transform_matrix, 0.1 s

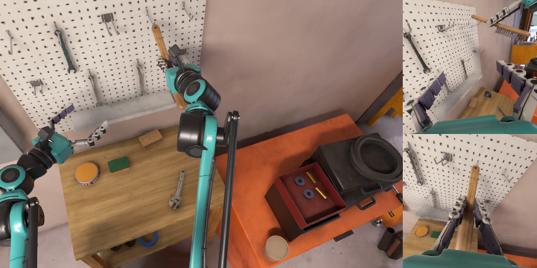R 677 150 714, 64 67 -37, 72 -69 0, 20. L 465 293 622, 99 -10 -7, -10 -99 6, 116. Camera 97 -146 1313, 54 15 -83, 38 -92 8
right matrix: 0.256 0.722 0.643 0.677 0.270 -0.692 0.670 0.150 0.928 0.002 -0.372 0.714; gripper: 0.020
left matrix: 0.077 -0.101 0.992 0.465 0.049 -0.993 -0.105 0.293 0.996 0.057 -0.071 0.622; gripper: 0.116

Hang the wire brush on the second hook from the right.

right matrix: 0.241 0.706 0.666 0.702 0.243 -0.708 0.663 0.166 0.940 0.002 -0.342 0.727; gripper: 0.000
left matrix: 0.076 -0.102 0.992 0.466 0.049 -0.993 -0.106 0.293 0.996 0.056 -0.070 0.622
